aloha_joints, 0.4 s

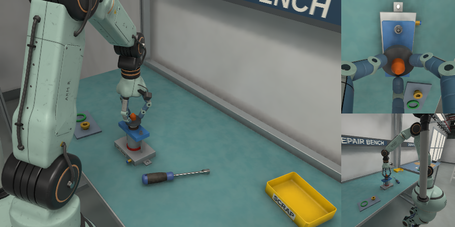R joints -29 9 117 -5 48 -115, 341 195 1018, -1 0 -100, -85 53 1, 38, tips 0 -27 147, 23 13 146, -23 13 146. Torso joints 278. Base. Camera -145 -513 1591, 57 61 -55, 74 -67 3
[-0.514, 0.151, 2.041, -0.084, 0.842, -2.013, 0.27, 0.000, -0.027, 0.147, 0.023, 0.013, 0.146, -0.023, 0.013, 0.146, 0.278, 0.000, 0.000, 0.000]

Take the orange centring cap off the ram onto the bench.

[-0.515, 0.149, 2.042, -0.084, 0.841, -2.012, 0.09, 0.000, -0.013, 0.147, 0.013, 0.007, 0.146, -0.013, 0.007, 0.146, 0.278, 0.000, 0.000, 0.000]
